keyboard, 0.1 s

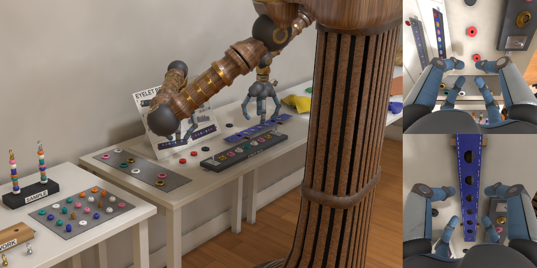R 295 872 2383, 0 100 0, 3 0 -100, 96, tips 0 -58 179, 58 0 178, 0 58 178, -58 0 178. L -88 828 2011, 0 100 0, 100 0 4, 42, tips 0 31 178, 31 0 179, 0 -30 179, -30 0 179. Base. Camera 942, 0 38 93, 100 -1 0

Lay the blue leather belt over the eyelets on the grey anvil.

R> f6 x1
